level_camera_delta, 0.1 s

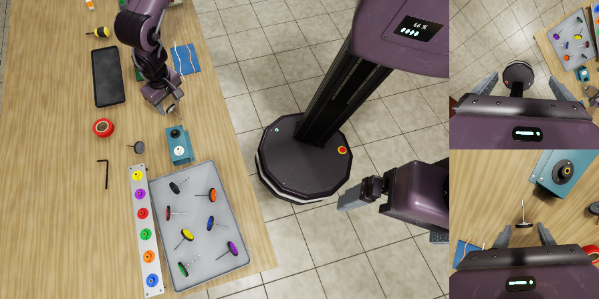R -185 662 430, 0 100 0, -65 0 -76, 56. L 216 328 36, 0 100 0, -94 0 34, 110. Camera 703, -1 92 38, 100 1 0

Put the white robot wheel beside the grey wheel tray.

R500515500500500500500 L500500500500500500500
